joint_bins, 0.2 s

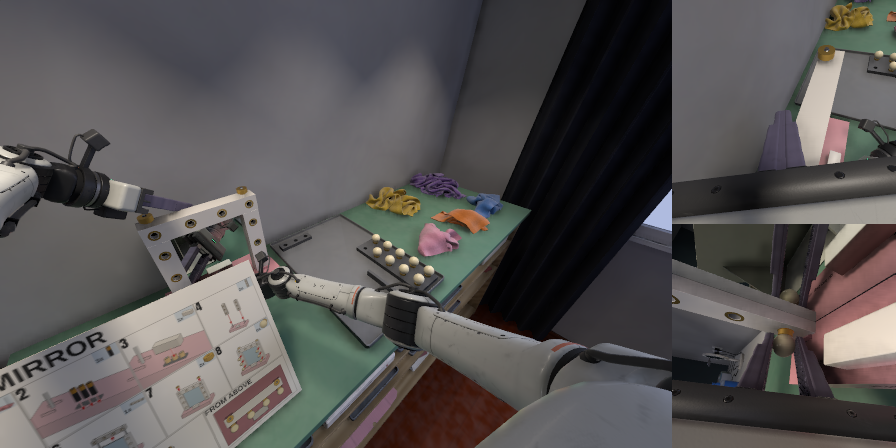R joints 51 10 -61 49 -54 27 -7, 672 85 75, 47 84 -26, 7 -33 -94, 30. L joints 105 -19 129 35 105 64 -77, 763 26 290, 48 -63 -61, -79 -61 0, 0. Torso joints 396. Base. Head -30 33. Camera 146 -45 566, 73 -42 -55, -50 -87 0

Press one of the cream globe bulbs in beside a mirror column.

126 131 127 134 127 125 130 39 129 127 128 129 128 128 127 0 128 128 128 128 128 128
